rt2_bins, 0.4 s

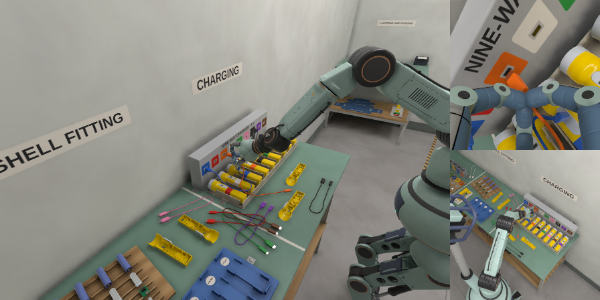R 682 216 106, 80 -8 -60, -60 -10 -79, 0, tips 0 -6 131, 7 4 133, -8 4 133. Base. Camera 198 924 679, 51 -68 -53, -81 -58 -4

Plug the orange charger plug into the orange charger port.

0 132 129 126 128 128 128 255 128 128 128 128 128 128 128 128 128 128 128 128
